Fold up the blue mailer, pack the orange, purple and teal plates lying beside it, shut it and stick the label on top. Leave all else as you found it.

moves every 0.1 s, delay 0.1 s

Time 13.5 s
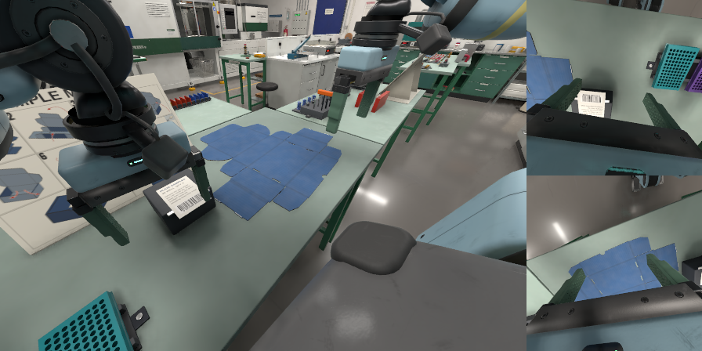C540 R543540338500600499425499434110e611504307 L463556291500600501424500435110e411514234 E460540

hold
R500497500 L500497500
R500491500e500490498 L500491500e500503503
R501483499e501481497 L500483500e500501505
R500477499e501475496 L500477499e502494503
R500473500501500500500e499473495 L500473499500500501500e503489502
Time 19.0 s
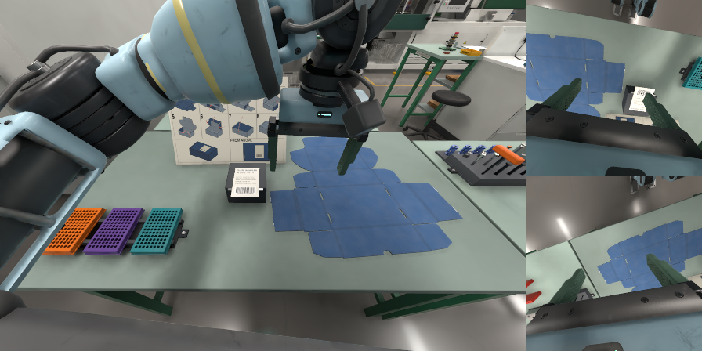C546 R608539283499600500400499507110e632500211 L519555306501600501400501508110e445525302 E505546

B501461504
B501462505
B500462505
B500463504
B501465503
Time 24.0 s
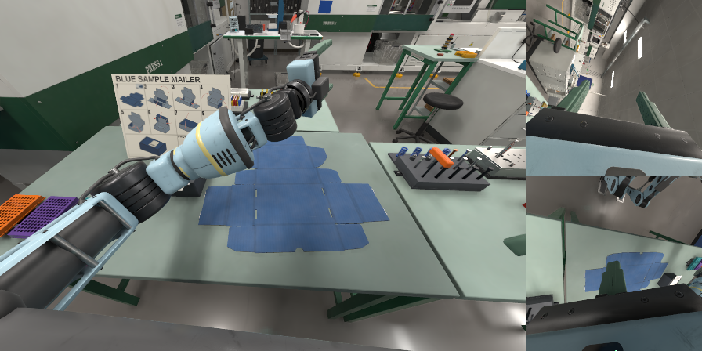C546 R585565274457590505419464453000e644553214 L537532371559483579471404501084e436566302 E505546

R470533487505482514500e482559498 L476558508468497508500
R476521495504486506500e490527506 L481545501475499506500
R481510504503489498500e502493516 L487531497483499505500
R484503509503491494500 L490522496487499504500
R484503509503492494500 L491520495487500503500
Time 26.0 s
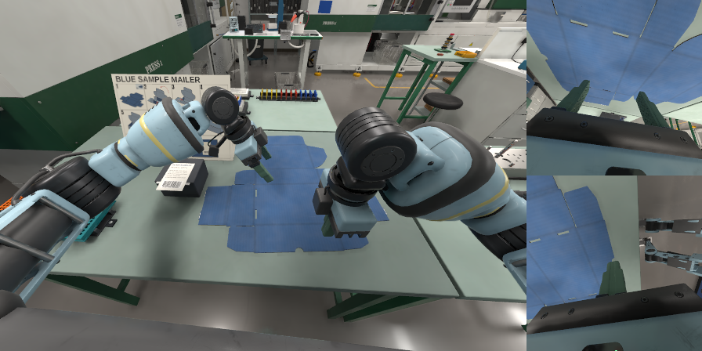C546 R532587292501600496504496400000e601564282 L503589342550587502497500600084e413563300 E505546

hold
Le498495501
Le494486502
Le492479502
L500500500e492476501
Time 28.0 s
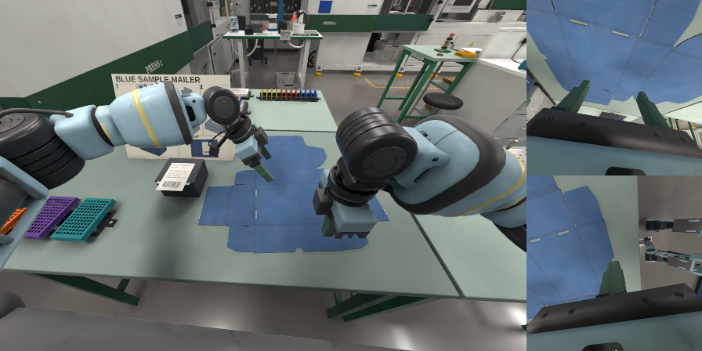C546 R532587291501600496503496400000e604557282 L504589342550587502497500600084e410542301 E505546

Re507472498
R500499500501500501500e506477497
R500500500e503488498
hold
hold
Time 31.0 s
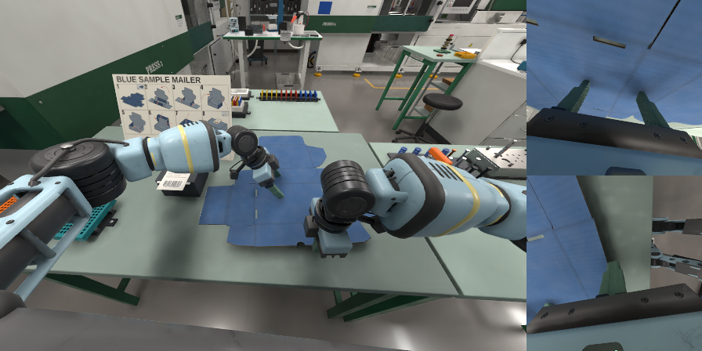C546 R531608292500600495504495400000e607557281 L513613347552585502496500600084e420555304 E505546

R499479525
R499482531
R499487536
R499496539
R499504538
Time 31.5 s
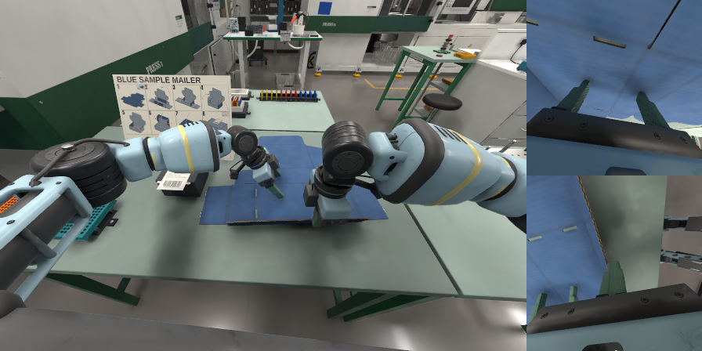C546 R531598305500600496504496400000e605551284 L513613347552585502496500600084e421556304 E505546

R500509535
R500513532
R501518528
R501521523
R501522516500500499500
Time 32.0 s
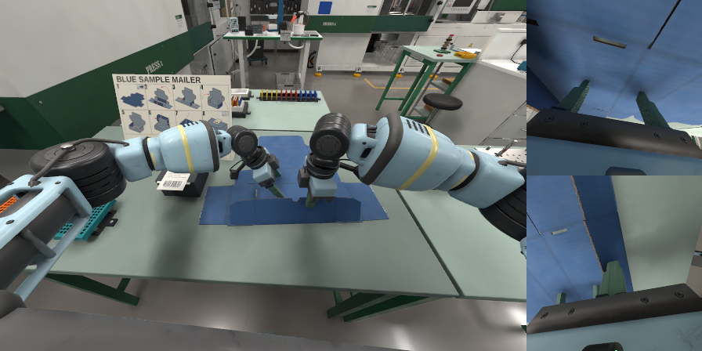C546 R530603320500600497504497400000e599553286 L513613346552585502496500600084e421555304 E505546

R501521511e495505502
R501521509
hold
R502504499
R502489489
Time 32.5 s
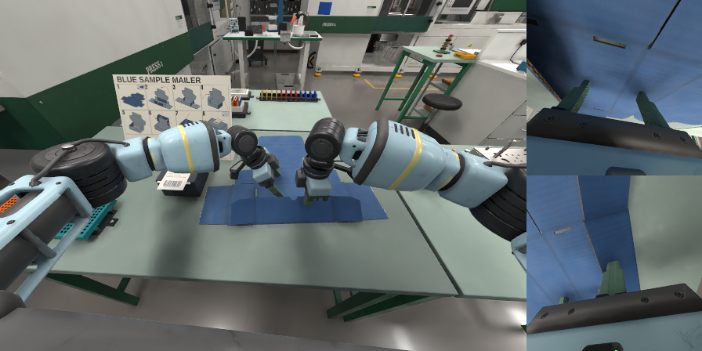C546 R530606324500600497503497400000e597554288 L513613347552585502496500600084e421556304 E505546

R501480474
R503479463500500500500
R513492461503500500500
R524506466507500501500e534499477
R536513475509500501500
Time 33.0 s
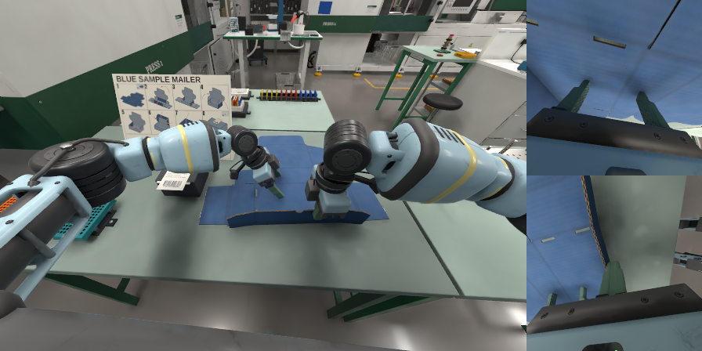C546 R534600306500600501504501400000e605551283 L513613346552585502496500600084e421555303 E505546

R544514485510500500500
R546513496511500500500
R544510505511500500500
R536507508510500500500
R525505507508500500500
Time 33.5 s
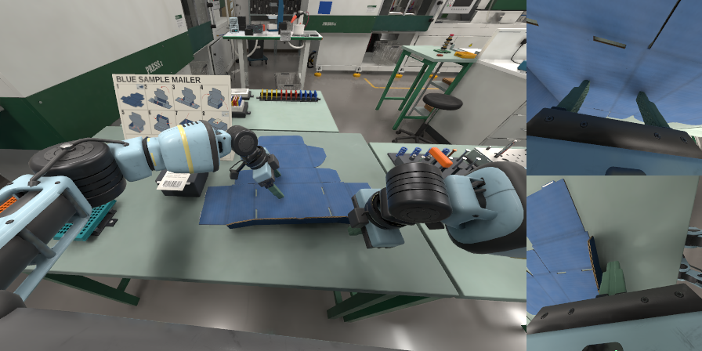C546 R557606302499598522503522402000e627553263 L513613346552585502496500600084e420555303 E505546

R512503505504500500500
R504502503
hold
R500501502500500500500
hold
R500501505
R503498518502499500500
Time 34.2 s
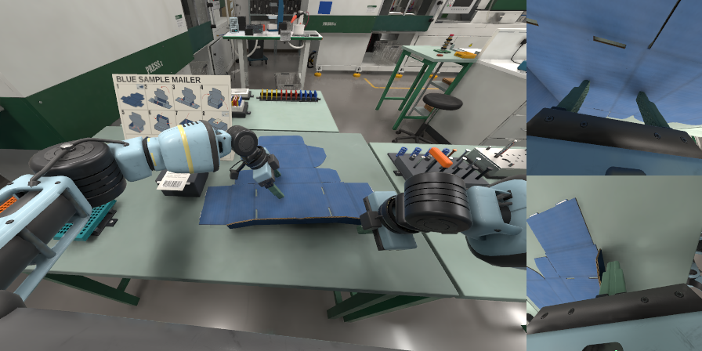C546 R562607303499596528503528404000e632553255 L513613346552585502496500600084e421555303 E505546

R505495531505499500500
R500494534504500500500
R493494531502500500500e490496517
R485494525502500502500e488496518
R478494519502500503500
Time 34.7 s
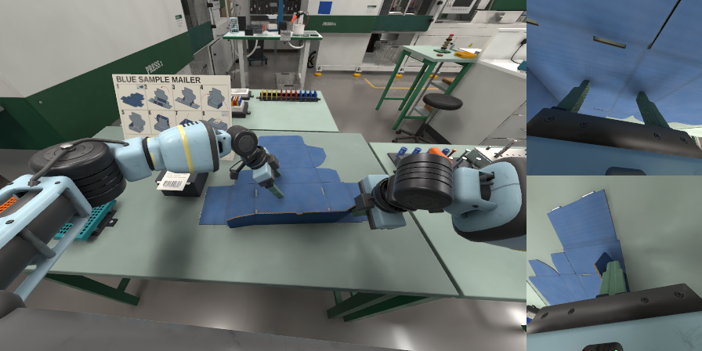C546 R561604316499595533504533406000e629552261 L513613346552585502496500600084e420555303 E505546

R475494511501500504500
R475495503501500504500
R476498497501500504500
R478500493501500504500
R480502490501500504500
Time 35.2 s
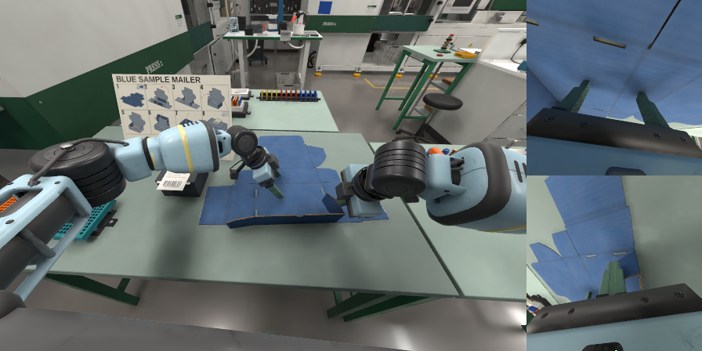C546 R548601320493593535502535406000e622553269 L513613346552586502496500600084e420555303 E505546

R483505488501500503500
R486508486
R491508488
R502501504
R514494521499500499500
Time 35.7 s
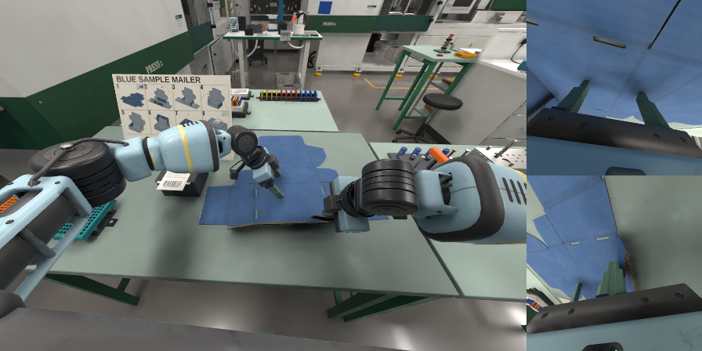C546 R540603312489592536500537407000e620556271 L513613346552585502496500600084e421555303 E505546

R526495527498500497500e508489494
R533499525498502496500
R533504524496512498500
R529505526495523502500
R526505528494530504500
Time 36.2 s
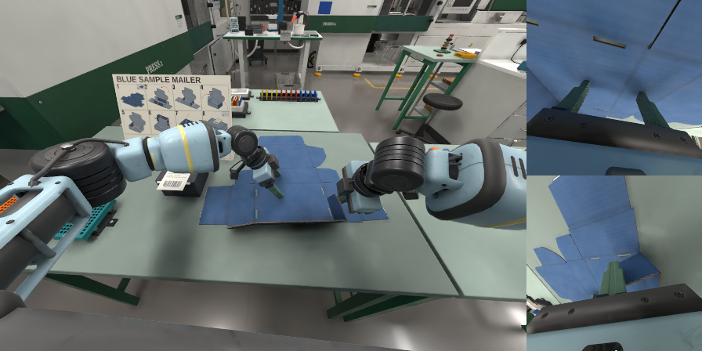C546 R552601324495594534494533406000e623552268 L513613346552585502496500600084e420555304 E505546

R526505529493534504500
R524506530493537504500e487500513
R520506532493539505500e483498517
R516506534493538505500
R514507535493538505500
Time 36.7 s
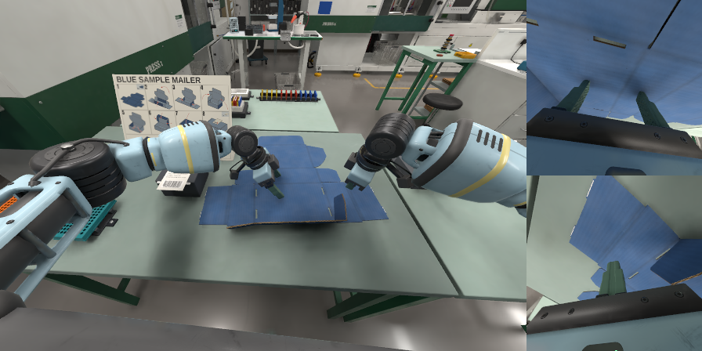C546 R565603340505598521435519426000e617553274 L513613346552585502496500600084e421555304 E505546

R512508535493537504500
R511511533493535504500
R508515527494531504500
R506519520496526503500
R504519513498515501500
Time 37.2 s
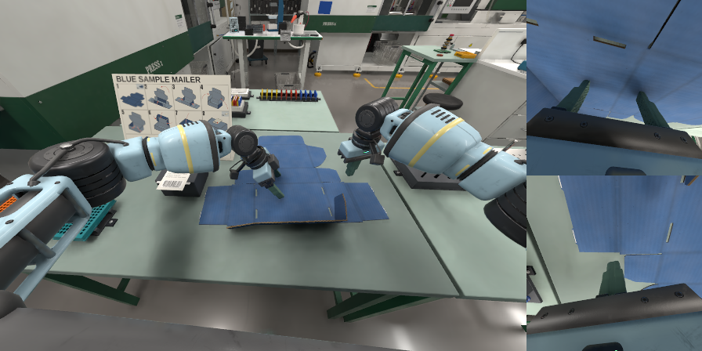C546 R571607356504600503402505482000e601555285 L513613346552585502496500600084e421555303 E505546

R503516507
R502513503
R501512502500500500500
hold
hold
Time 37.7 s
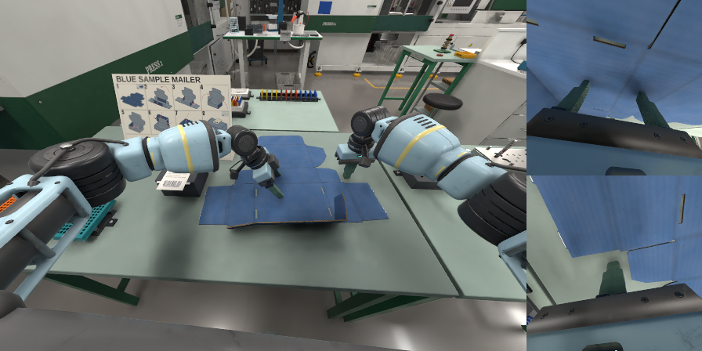C546 R572614360504600500400504496000e596558287 L513613346552585502496500600084e420555304 E505546

R493504503
R486503504
R483503504
R487502503e494497503
R492500502
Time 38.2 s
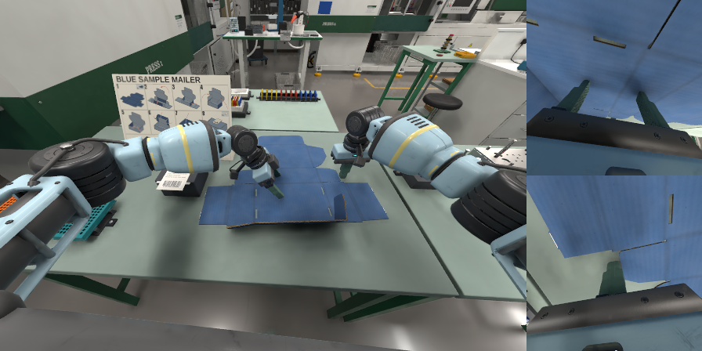C546 R568614360504600500400504496000e593558288 L513613346552585502496500600084e420555304 E505546

R493498502
R493494502
R493491502
R491489502
R490488502
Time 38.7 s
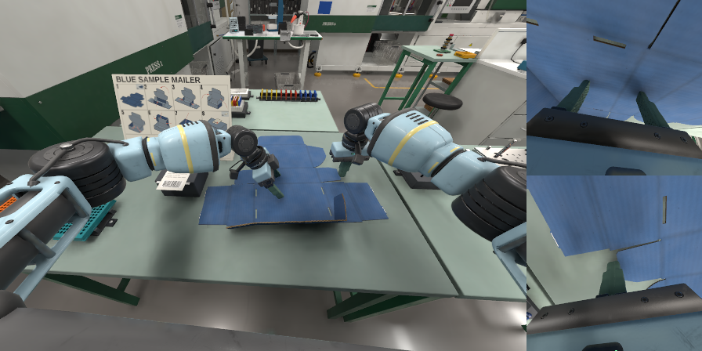C546 R567612360505600500400505496000e593556289 L513613346552586502496500600084e420555304 E505546

R486485502
R482482502
R475482502
R469485502500497502500
R464492502499485502500
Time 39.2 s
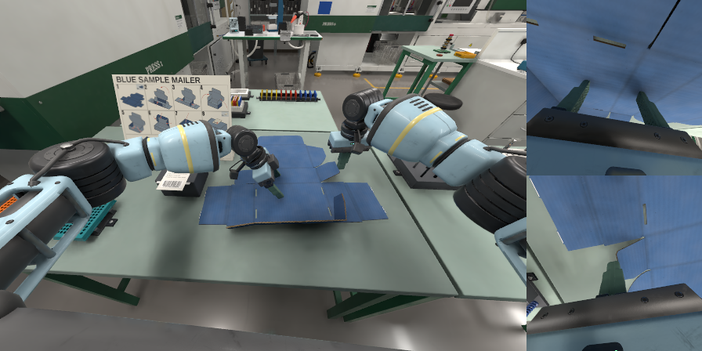C546 R562602360505600500400505497000e591552290 L513613347552586502496500600084e420555304 E505546

R465499501498472501500
R470503501499466501500e485497506
R471509501499465501500
R475515501498466500500
R479519501498466500500
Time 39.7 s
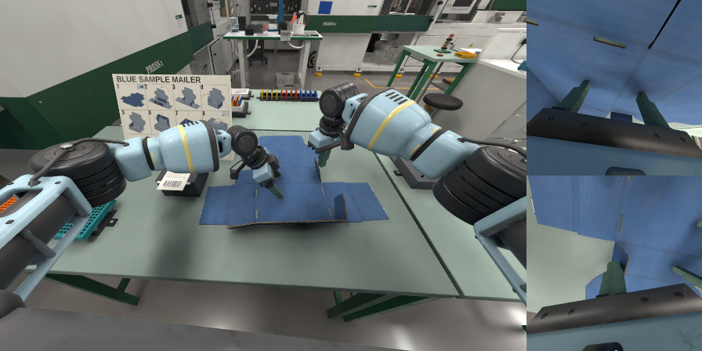C546 R545601359504600501413503450000e582551293 L513613346552585502496500600084e420555304 E505546

R485520501499466500500
R490519501499466500500
R493516501498465500500
R496512502498466500500
R497508502498466500500e496499501
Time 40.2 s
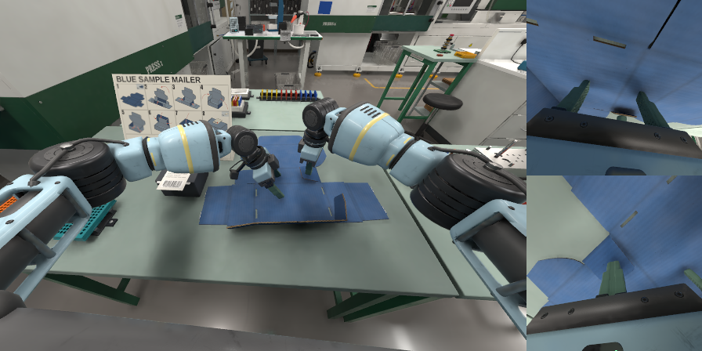C546 R537610359504600500462502408000e576555294 L513613346552585502496500600084e420555303 E505546

R498503501498468500500e499496501
R501491502499480500500
R504479501500493501540
R502466494500499504540
R498460483499501507540
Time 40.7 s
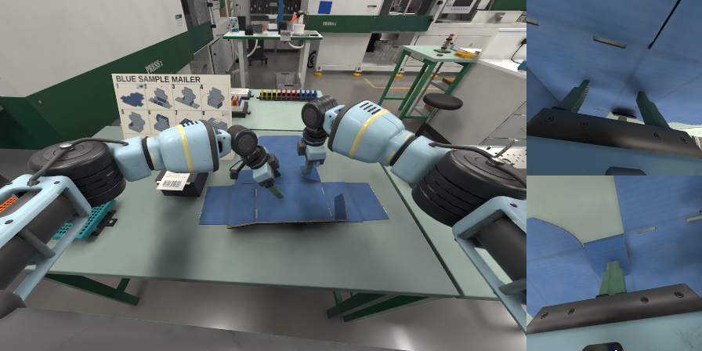C546 R536606358503600501505500400000e577552294 L513613346552585502496500600084e420555303 E505546

R495463470499501509540
R494472460499500510540e541496486
R495483462499500510540e537500485
R496492470499500509534
R497498483499500506500
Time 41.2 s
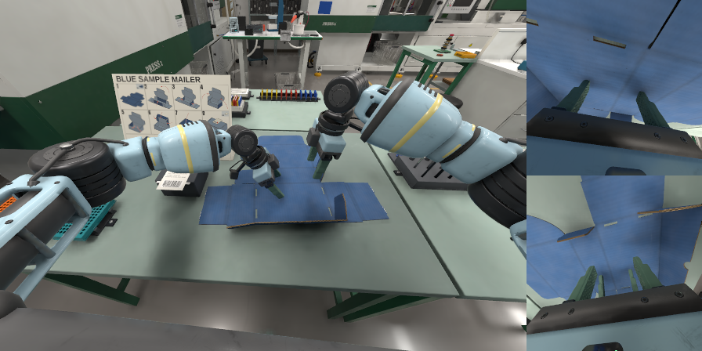C546 R534589341488599500505501400072e595548289 L513613346552585502496500600084e420555304 E505546

hold
hold
hold
hold
hold
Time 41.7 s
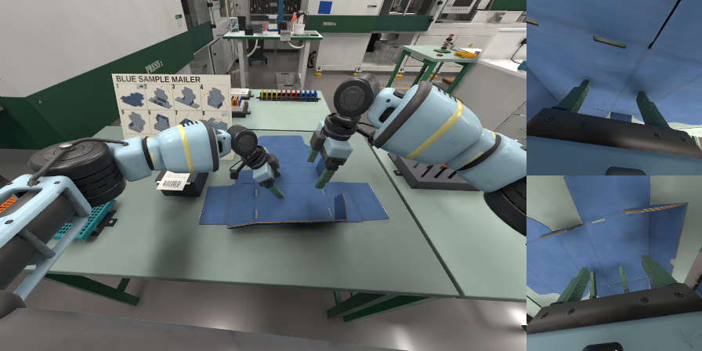C546 R534588336483598500505500400092e599550286 L513613346552585502496500600084e420555303 E505546

R501502503
R501503504
R501503504
hold
hold
L501504497
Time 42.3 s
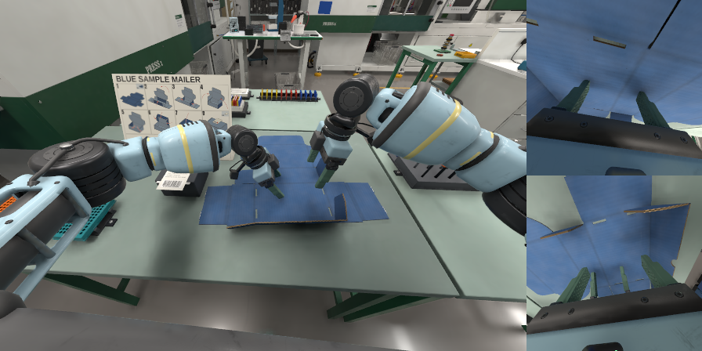C546 R534588337483598500505500400092e599550287 L513613346552585502496500600084e420555303 E505546

L502488494500501502460
L505463492501500503460e500475502
R498500498 L503443489502500504460e497461501
R490509493 L493446479503499507460e489459498
R480520489 L479460469504498510460e479462494
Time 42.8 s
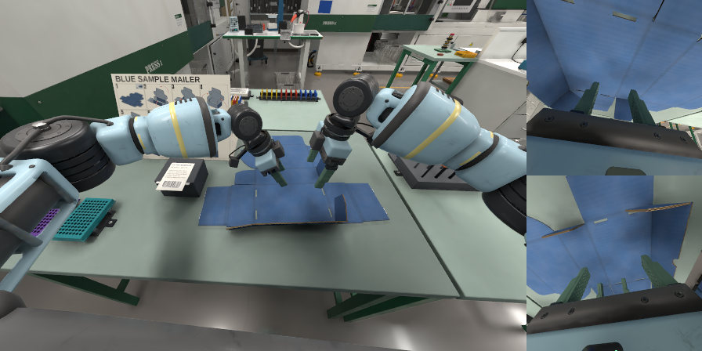C546 R533589337483598500504500400092e599550286 L514596341547588504496498600046e420546304 E505546

R474534487 L466476462506498512462e472465490
R475546486 L458490456506499514500
R484546490 L455497453506499514500
R493540496 L456500452506498514500
R499532500 L462508450505498514500e487483490
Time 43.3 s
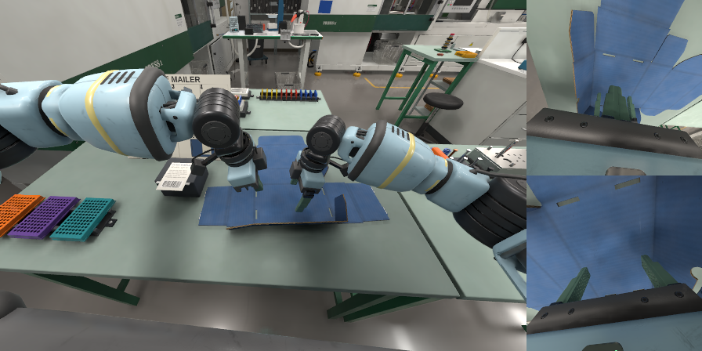C546 R522609330483598499504500400092e595560286 L494586319524596517494484599000e405528298 E505546

R501525500 L470519450505498515500e500487497
R501516500 L481535461505498514500e516501507
R501517500e500508498 L491549476504498512500e527513514
Re501504498 L498545492502499507500
L501534501501500504500
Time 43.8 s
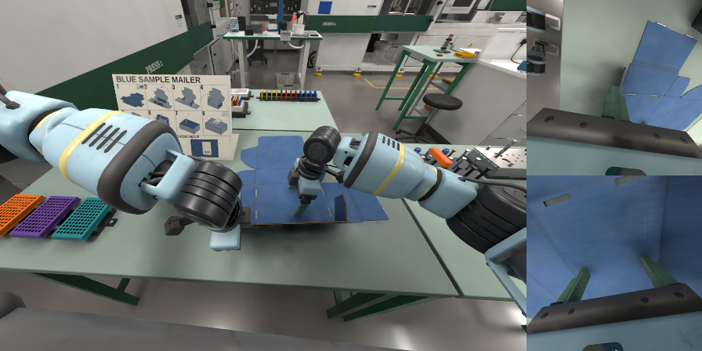C546 R522614331482598499505500400092e594564287 L483601299501596527496473596000e408526299 E505546

L500529509
L501509505
hold
hold
hold
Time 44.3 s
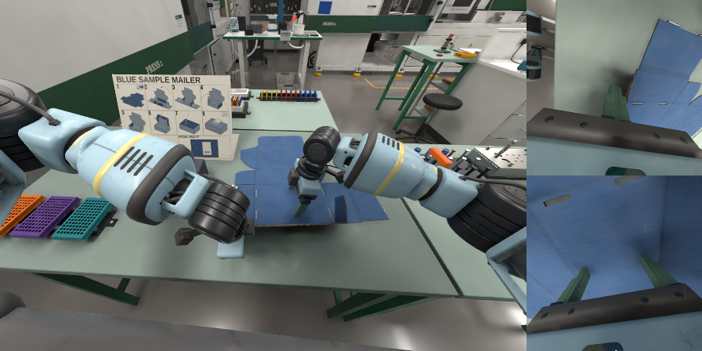C546 R522614331482598499505500400092e594563287 L483609300499596528496472596000e412531301 E505546

hold
L501500503
L501501504
hold
hold
L500500502
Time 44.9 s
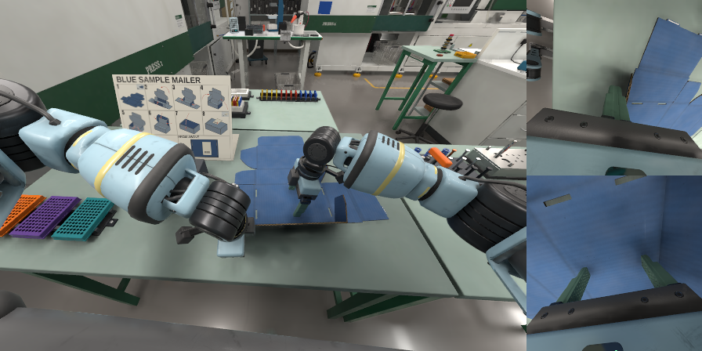C546 R522614331483598499505500400092e594563287 L483609300499596528496472596000e412531301 E505546

hold
L498497508501500500500
L493491521504500500500
L493487530508500500500
L499488530510500500500
L508490527510499498500
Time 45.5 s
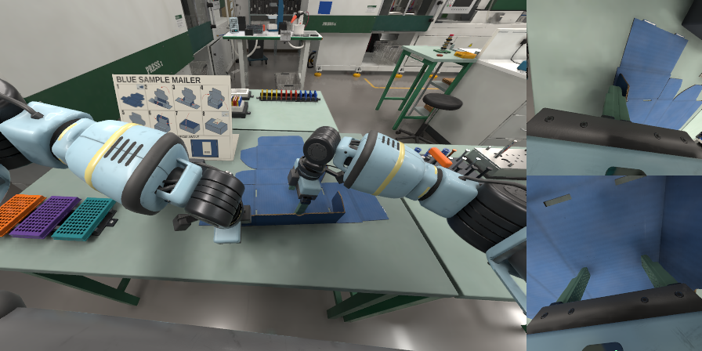C546 R522614331483598499505500400092e594563287 L481605309499593536496464593000e409529300 E505546

L517490523510499493500e506496501
L524491516509500490500
L526493509505500489500
L526496503502499488500
L524499497501500489500
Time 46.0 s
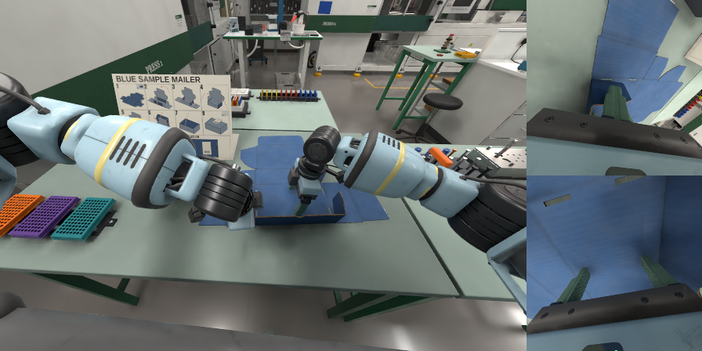C546 R522614331483598499505500400092e594563287 L491600317512587548488453587000e412528300 E505546

L522502492501500490500
L520504490502500491500
L517508489501500494500
L514511488500500497500
L506507495500500500500
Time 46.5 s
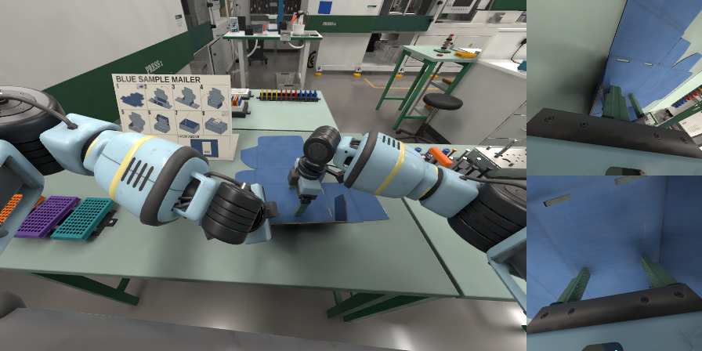C546 R522614331483598499505500400092e594563287 L502602311525583551481453586000e416534303 E505546

L493496510499500502500e496490497
L480491521498500506500
L470493523498501511500
L467498523496496511500
L470502526493484504500
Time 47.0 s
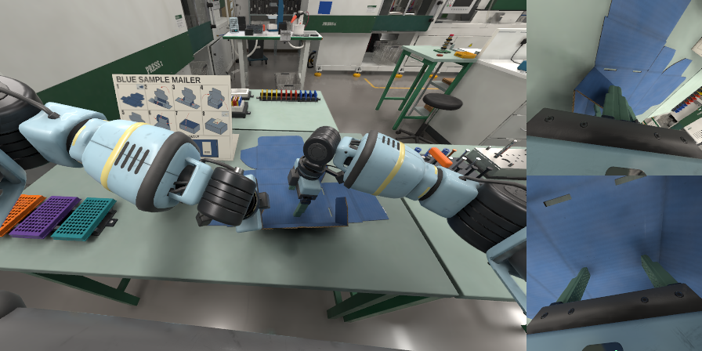C546 R522614331483598499505500400092e594563287 L493600317515586549486453587000e413530301 E505546

L473505528491474498500
L474507529490468495500e491506498
L475507531489466494500e492505498
L476507532488464494500e497509500
L479506533488463494500e500508501
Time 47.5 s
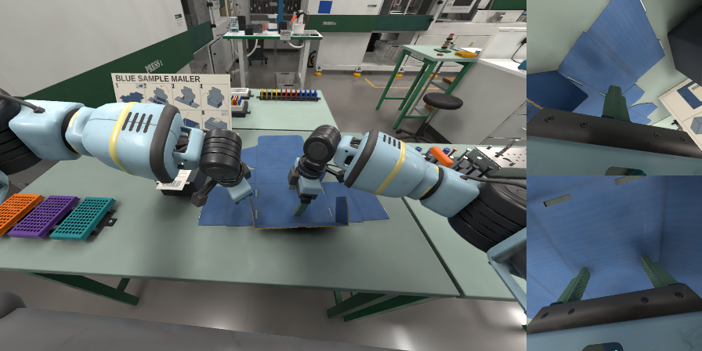C546 R522614331483598499505500400092e594563287 L479601332498594535439471574000e406532299 E505546

L482509533488463494500
L485507535489463494500
L486509535489465494500
L488512532489468495500
L491516526491471496500
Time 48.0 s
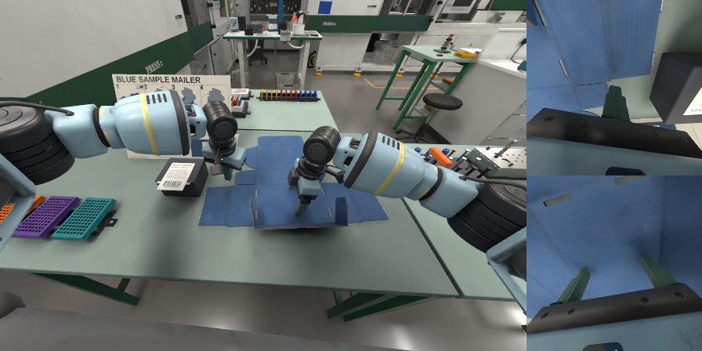C546 R522614331483598499505500400092e594563287 L469606350494599509402492521000e409538301 E505546

L494519518494479497500e512511504
L497517510497490498500
L499514505
L499512503
L500510502
